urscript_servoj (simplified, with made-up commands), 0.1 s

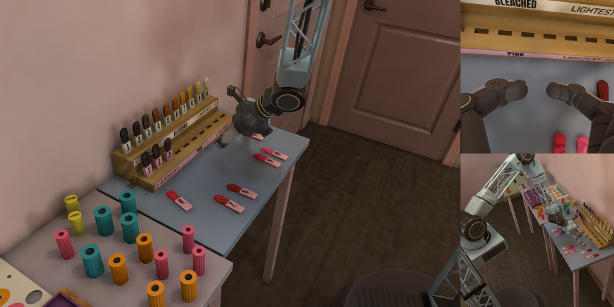R joints -12 62 -23 118 -2 -34 118, 736 -158 871, 58 -26 -77, -34 -94 6, 23, tips 0 -24 158, 30 123 159, 0 22 160, -30 121 160. Torso joints 677. Camera 582 703 1464, 13 -79 -60, -98 -19 5
servoj([-0.2055, 1.0872, -0.4093, 2.0562, -0.0348, -0.5862, 2.0566])
rq_move(217)
set_thumb([0.000, -0.024, 0.158])
set_index([0.030, 0.123, 0.159])
set_middle([0.000, 0.022, 0.160])
set_ring([-0.030, 0.121, 0.160])
set_torso([0.677])

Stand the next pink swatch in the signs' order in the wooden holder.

servoj([-0.0774, 1.0399, -0.3545, 2.0260, -0.2333, -0.4202, 2.1104])
rq_move(216)
set_thumb([0.000, -0.025, 0.158])
set_index([0.030, 0.125, 0.157])
set_ring([-0.030, 0.126, 0.156])
